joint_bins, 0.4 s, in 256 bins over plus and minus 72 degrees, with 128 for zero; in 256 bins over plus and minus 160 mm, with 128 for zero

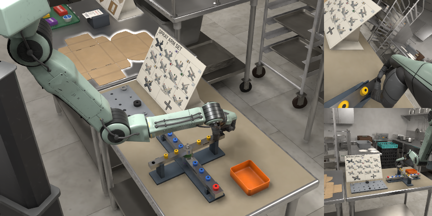R joints 48 23 71 32 -66 -54, 578 -379 89, 8 -1 -100, 100 0 8, 5, tips 24 39 128, 24 72 130, 8 54 75, -14 52 68. Torso joints 829. Base. Camera -636 -864 1265, 66 42 -62, 50 -86 -4

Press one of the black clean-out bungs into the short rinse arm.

128 127 132 127 125 130 11 127 112 135 124 143 136 128 128 128 128 128 128 128 128 128 128
